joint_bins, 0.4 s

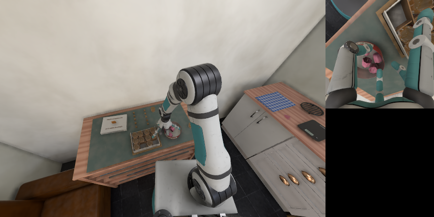R joints -21 31 124 1 25 3, 452 155 102, 0 1 -100, 96 29 0, 65, tips 0 -41 147, 108 -35 134, 24 33 147, -24 33 147, -112 -36 129. Torso joints 838. Base. Camera 19 186 899, 64 -2 -77, -3 -100 0

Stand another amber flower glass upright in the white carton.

174 129 126 129 129 71 105 128 128 128 130 128 126 128 128 128 128 128 128 128 128 128 128 128 128 128
